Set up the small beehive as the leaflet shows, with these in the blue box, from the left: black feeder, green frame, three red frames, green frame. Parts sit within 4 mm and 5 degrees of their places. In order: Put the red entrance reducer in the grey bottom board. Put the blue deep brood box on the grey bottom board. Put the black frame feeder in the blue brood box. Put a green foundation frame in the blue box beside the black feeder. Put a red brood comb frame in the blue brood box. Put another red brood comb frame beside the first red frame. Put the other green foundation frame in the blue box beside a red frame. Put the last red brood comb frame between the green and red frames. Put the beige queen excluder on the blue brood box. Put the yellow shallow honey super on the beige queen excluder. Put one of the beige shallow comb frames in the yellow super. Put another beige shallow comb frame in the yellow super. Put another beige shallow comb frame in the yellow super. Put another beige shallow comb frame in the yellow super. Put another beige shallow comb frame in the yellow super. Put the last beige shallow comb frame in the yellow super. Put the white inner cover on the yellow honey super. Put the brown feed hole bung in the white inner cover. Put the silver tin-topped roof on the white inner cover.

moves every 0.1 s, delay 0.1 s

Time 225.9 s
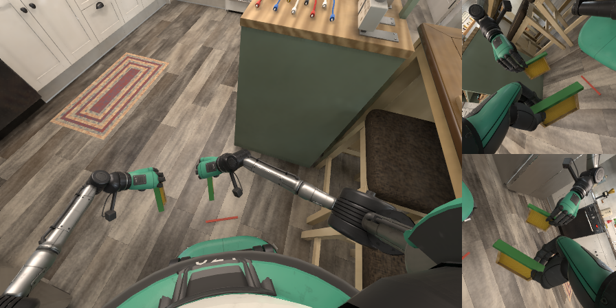C560 R480671328492595532402499481015t515530624i521560626m504560626r487560622l472556609e568593271 L429675317497595530402503481000t516461623i521446625m503447625r488448620l473448610e411593226 E492552

R500521500e503524502 L500521499e497522499
R500520499e504524503 L500519499e496521499
R500519499e504524503 L500519500t500479491i499514494r500499501e497521499
R500519499e504524503 L500519500e497522499
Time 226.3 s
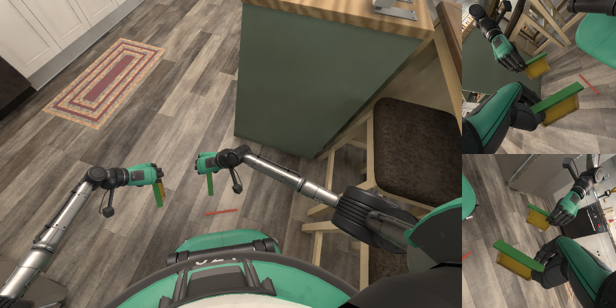C563 R481669324493594532402499481015t515530624i521560626m504560626r487560622l472556609e570593268 L430673312497595530402503481000t516461623i521446625m503447625r488448620l473448610e411591221 E492552

R500521500e503525503 L500521500e497522500
R500521500e503525503 L500521500e496522500
R499519500499500500500e504525503 L499520500e496522499
R500520499e504526503 L500520500e496522499
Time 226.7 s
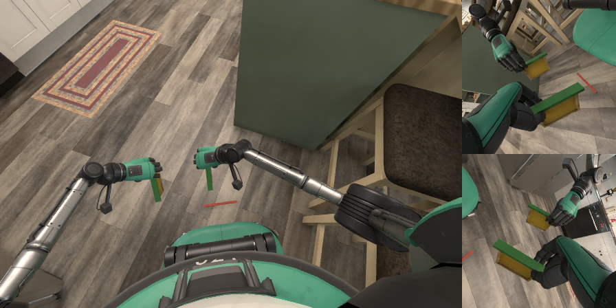C566 R482667319493595532402499481015t515530624i521560626m504560626r487560622l472556609e572593264 L431671307497595530402503481000t515461623i522447625m503447625r488448620l473448610e410589216 E492552

R500520499e505526502 L500520500e496522499
R500520500e505526503 L500520500e496522500
R500521500e504526503 L500520500e496522500
R500519500e505526503 L500519500e495522499
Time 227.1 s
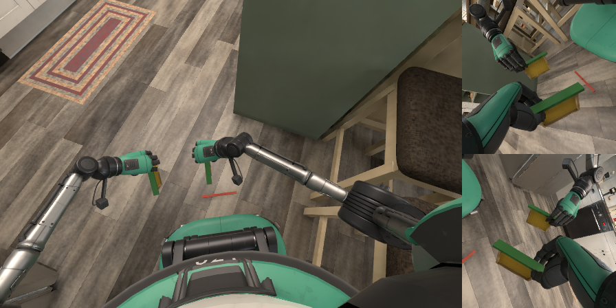C569 R483664313493595531402499482015t515530624i521560626m504560626r487560622l472556609e575592259 L432668302498595530402503481000t515461623i522447625m503447625r488448620l473448610e409587210 E492552

R500520500e505527503 L500520500e495522499
R500520500e505527503 L500520499e495522499
R499520500e504527503 L500520500e495522500
R499519500500500501500e504527503 L500520500e494521500
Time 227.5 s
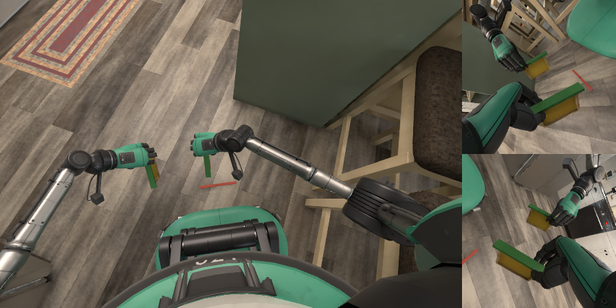C573 R484659307493595531402499482015t515530624i521560626m504560626r487560622l472556609e578590255 L433664296498595530402503482000t515461623i522447625m503447625r488448620l473448610e407583204 E492552

R500520500e505527503 L500520501e494521500
R500519500e505527504 L500519501e494521500
R500518500e505527504 L500518501e494521500
R500517501e505527504 L500517500e493520499
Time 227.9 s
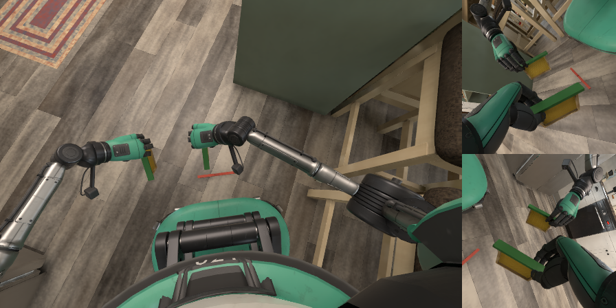C577 R485654301493595531402498482015t515530624i521560626m504560626r487560622l472556609e581588250 L434659290498595530402503482000t515461623i522447625m503447625r488448620l473448610e405579199 E492552

R500515501e505527504 L500515501e492519499
R500512501501500500500e505525504 L499512501e492517499
R499508501e504518503 L500508501501500500500e494511500
R499504501e502509503 L500504501e495505500
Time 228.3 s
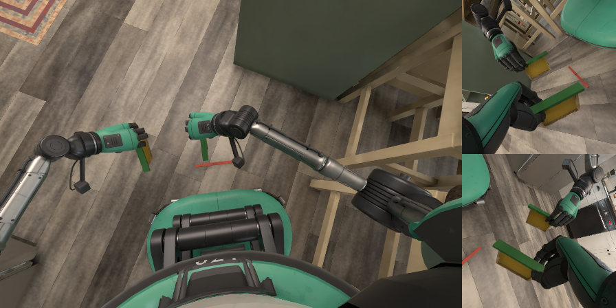C581 R486647296493594532402498483015t515530624i521560626m504560626r487560622l472556609e584586245 L434651285498595531402504482000t515461623i522447625m503447625r488448620l473448610e402573193 E492552

R500500501 L500501501
hold
L500501499500500500500t502478491r501500500
hold
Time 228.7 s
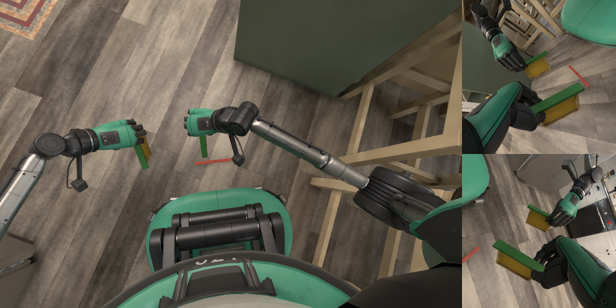C581 R486646296493594533401499483015t515530624i521560626m504560626r487560622l472556609e584586246 L434650286498595531402504482000t515461623i522447625m503447625r488448620l473448610e402573193 E492552

hold
R508509499500500501500 L507510499
R517517498500500502500 L513520498501500499500
R524524498500501503500 L518527498502500498500
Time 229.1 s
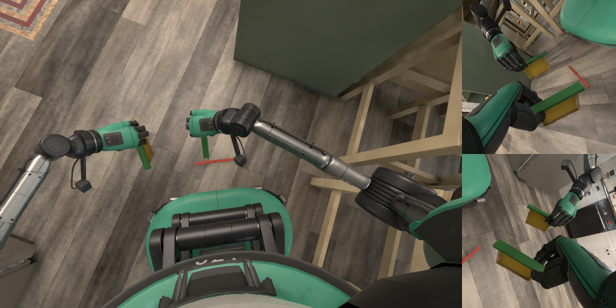C581 R489650296492594533402497483015t515530624i521560626m504560626r487560622l472556609e587585245 L437655285499595532402504483000t515461624i522447625m503447625r488448620l473448610e404575193 E492552

R527527498500501503500 L520530497503500498500
R528528498499501503500 L522531496
R527528498499501503500 L522531497502500499500
R527528498500501504500 L521531497503500498500
